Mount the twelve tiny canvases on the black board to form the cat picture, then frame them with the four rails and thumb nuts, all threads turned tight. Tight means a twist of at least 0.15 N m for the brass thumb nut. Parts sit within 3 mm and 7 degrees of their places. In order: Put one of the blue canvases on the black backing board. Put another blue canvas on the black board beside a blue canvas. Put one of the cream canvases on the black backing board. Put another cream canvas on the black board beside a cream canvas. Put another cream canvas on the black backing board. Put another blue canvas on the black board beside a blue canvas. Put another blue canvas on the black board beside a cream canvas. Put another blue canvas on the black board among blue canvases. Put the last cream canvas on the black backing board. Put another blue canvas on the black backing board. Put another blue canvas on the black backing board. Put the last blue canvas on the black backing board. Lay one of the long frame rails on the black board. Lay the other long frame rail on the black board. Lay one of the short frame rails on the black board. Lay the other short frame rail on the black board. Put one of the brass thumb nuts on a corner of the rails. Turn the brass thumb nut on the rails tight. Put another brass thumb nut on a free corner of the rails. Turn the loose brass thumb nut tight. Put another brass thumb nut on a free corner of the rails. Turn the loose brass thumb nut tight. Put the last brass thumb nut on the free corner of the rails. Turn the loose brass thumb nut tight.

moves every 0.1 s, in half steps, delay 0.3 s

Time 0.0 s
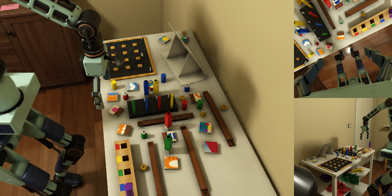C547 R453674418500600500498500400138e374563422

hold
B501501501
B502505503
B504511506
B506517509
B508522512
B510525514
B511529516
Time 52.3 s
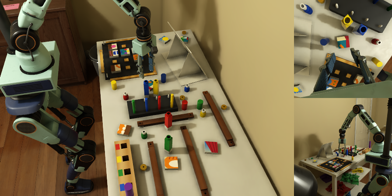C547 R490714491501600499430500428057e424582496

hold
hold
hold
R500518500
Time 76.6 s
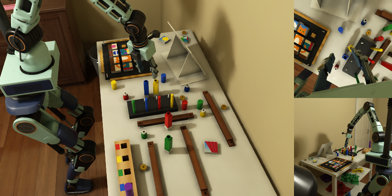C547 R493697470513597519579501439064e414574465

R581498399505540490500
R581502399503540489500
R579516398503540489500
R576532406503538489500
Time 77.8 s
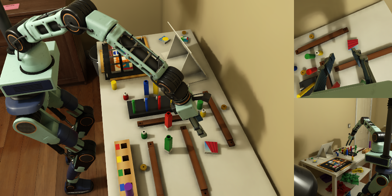C547 R544711405544590502504501400064e440610441

R510516493
hold
hold
hold
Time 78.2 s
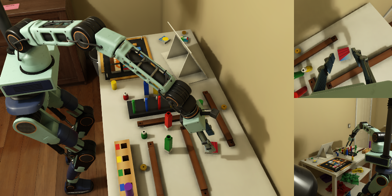C547 R551718396548588496491500400064e446625439

R500516500
R500530500500502500500
R500536500
R500528500500500500478
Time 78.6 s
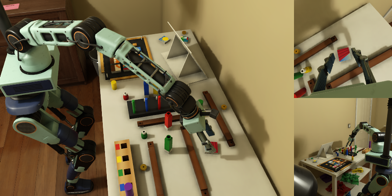C547 R551719396549587496491500400064e446625439

R500516500
R500506500
hold
hold
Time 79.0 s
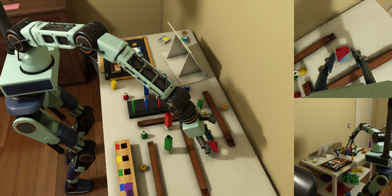C547 R551725396548587495490500400057e447629438

R500480500
R500460506500502500492
R498456532500508500500
R494466566499516501500
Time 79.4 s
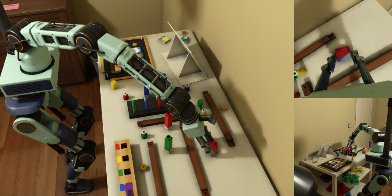C547 R551726396548587496490500400049e447630438

R489470596499522501500
R484472611499526501500
R478474614500528500500
R477474615501528501500
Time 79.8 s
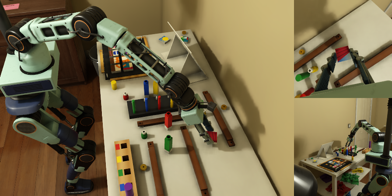C547 R550717406548587491482500402049e446619445

R471478615500530503500
R468486615499530501500
R464492614499530501500e480492642
R459494611499530501500e473502641
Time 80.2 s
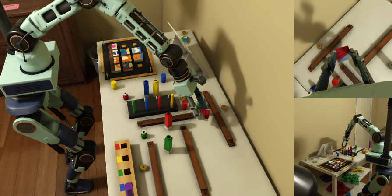C547 R545711431545587482462501408049e445604469

R453496613500530500500e464508636
R449496609500530500500e457514626
R443498606500532503500e451520617
R439498604500532503500
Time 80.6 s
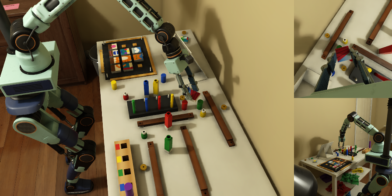C547 R536709456540587472442500419049e440601499

R435498603499530501500
R428498601499530501500
R427498597499530501500
R422500593500530500500
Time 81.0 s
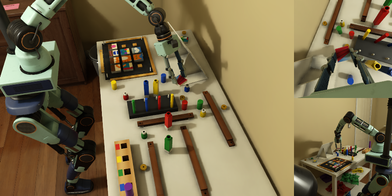C547 R523708480532587464425501434049e429604525

R417506590500530500500
R414512587500530503500
R413520582500530503500
R412524578501528501500
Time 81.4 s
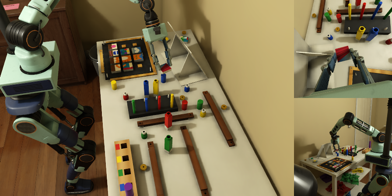C547 R506708501524587457412501453049e414608543

R417526567501524501500e448526535
R431528552500520503500
R455530534499514501500
R477530519500508500500
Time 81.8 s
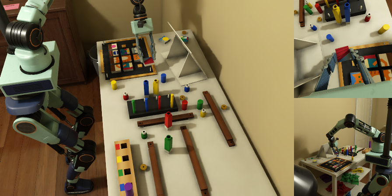C547 R487712518514587453404501473049e400612553

R493518507
hold
R500500500501500501500
R500500500
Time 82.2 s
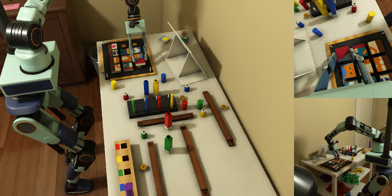C547 R478718525509587452402500482049e393618558

R500502500
R499512499
R499524499
R500524500
